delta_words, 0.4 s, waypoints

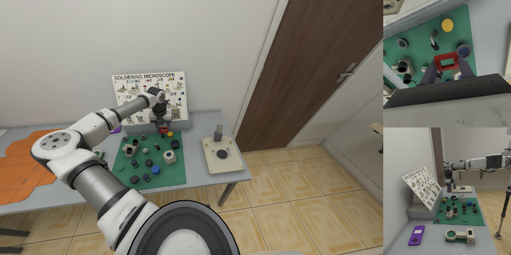R -159 532 504, 0 100 0, 100 0 3, 49. Base. Camera 671, 0 72 70, 100 0 0

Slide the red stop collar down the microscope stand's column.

R right 163 up 34 away 8 ccw 3 close 10 B500500500
